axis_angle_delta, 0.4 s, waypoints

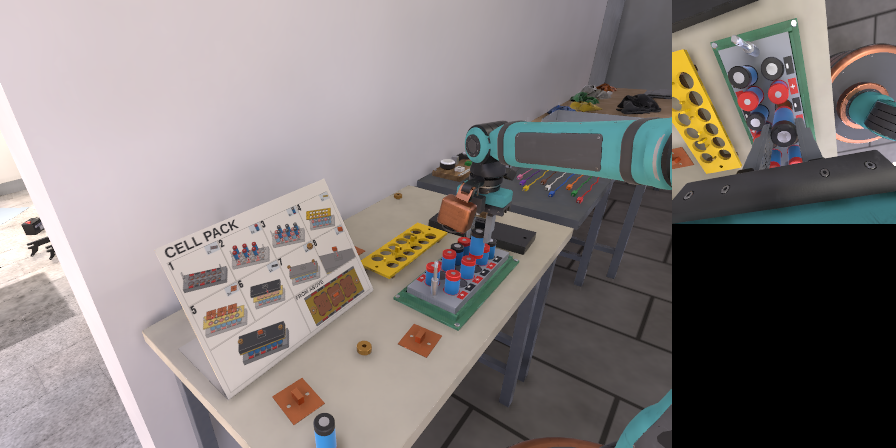R 455 -217 133, -1 -1 -100, -100 1 1, 31. Base. Camera 135 597 605, 62 -64 -46, -73 -68 -5

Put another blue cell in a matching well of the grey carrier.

position: 0.0 0.0 -4.3; gripper: 0.0
base: 0.0 0.0 0.0
